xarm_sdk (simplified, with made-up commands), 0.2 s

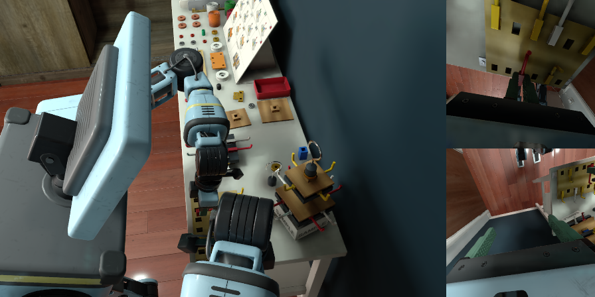R 388 -189 1182, 0 0 -100, 0 100 0, 110. L 328 147 911, -17 0 -99, 2 -100 0, 11. Base. Camera 342 -451 1837, 6 66 -75, 99 -13 -3
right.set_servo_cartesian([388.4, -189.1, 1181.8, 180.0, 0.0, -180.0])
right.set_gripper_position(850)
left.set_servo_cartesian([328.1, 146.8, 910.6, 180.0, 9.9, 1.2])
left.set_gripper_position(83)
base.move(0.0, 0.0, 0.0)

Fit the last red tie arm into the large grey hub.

right.set_servo_cartesian([388.4, -188.9, 1181.7, 180.0, 0.0, -180.0])
left.set_servo_cartesian([344.5, 169.8, 938.6, 180.0, 9.9, 8.2])
left.set_gripper_position(0)
base.move(0.0, 0.2, 0.0)
